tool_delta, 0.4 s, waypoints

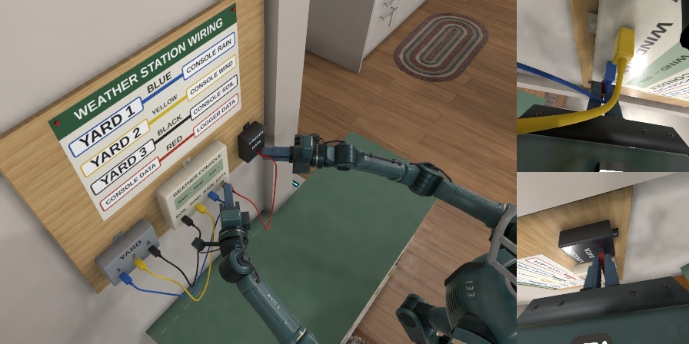R 16 863 744, -100 0 6, 0 100 1, 8. L -83 864 621, -13 0 99, 0 -100 0, 8. Base. Camera 1304, -1 79 62, 100 1 0

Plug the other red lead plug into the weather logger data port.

R509502505500500500492 L507496507500500500492 B500500500
